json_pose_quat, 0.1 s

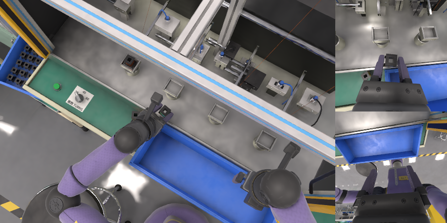R 326 37 344, 0 0 -100, 0 -100 0, 68. L 411 320 181, 75 -13 -65, -18 -98 0, 31. Camera 227 195 1051, 21 13 -97, 52 -86 0
{"right": {"position": [0.326, 0.037, 0.344], "rotation": [0.001, 1.000, -0.001, 0.000], "gripper": 0.068}, "left": {"position": [0.411, 0.320, 0.181], "rotation": [0.036, 0.904, -0.082, 0.417], "gripper": 0.031}}

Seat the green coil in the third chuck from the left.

{"right": {"rotation": [0.000, 1.000, 0.000, 0.000]}, "left": {"position": [0.439, 0.275, 0.190], "rotation": [0.023, 0.904, -0.052, 0.423], "gripper": 0.000}}
